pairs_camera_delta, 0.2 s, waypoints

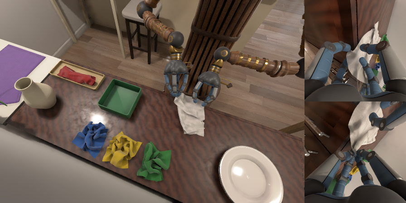R 133 -48 809, 3 98 20, -30 20 -93, 1, tips 0 -11 181, 13 3 182, 0 9 182, -11 -1 181. L 278 0 839, -36 91 20, 45 36 -82, 45, tips 0 32 179, 32 0 179, 0 -32 179, -32 0 179. Base. Camera 745, 2 -47 -88

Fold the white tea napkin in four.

R: position x=+0 y=+0 z=+0 rotation rx=+0.3 ry=-0.7 rz=+0.1 grip=-1 thumb thumb_x=+0 thumb_y=+9 thumb_z=-5 index index_x=-13 index_y=-3 index_z=-7 middle middle_x=+0 middle_y=-11 middle_z=-5 ring ring_x=+11 ring_y=+1 ring_z=-5 | L: position x=+2 y=-2 z=+1 rotation rx=-0.1 ry=+0.0 rz=+0.0 grip=-15 thumb thumb_x=+0 thumb_y=-8 thumb_z=+0 index index_x=-7 index_y=+0 index_z=+0 middle middle_x=+0 middle_y=+8 middle_z=+0 ring ring_x=+7 ring_y=+0 ring_z=+0 | base forward=+0 left=+0 turn_left=+0.0
